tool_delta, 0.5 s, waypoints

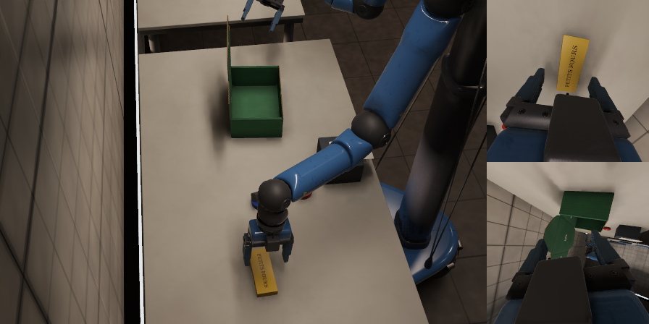R 44 1232 1677, -37 51 -77, 91 38 -19, 88. L 53 1335 851, -6 99 -10, -98 -8 -16, 88. Base. Camera 2299, 0 75 66, 100 0 0

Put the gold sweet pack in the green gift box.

R512452495528474560500 L500500500 B500500500
